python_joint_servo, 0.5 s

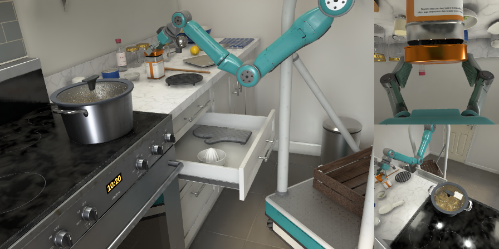R joints 51 43 91 -3 -84 3, 813 -646 1052, 44 -62 -64, 82 58 0, 81. Camera 1402 973 1385, -38 -83 -40, -89 45 -8
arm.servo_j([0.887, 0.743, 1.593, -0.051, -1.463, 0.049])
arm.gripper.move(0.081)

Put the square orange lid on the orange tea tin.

arm.servo_j([0.887, 0.742, 1.586, -0.051, -1.454, 0.050])
arm.gripper.move(0.071)
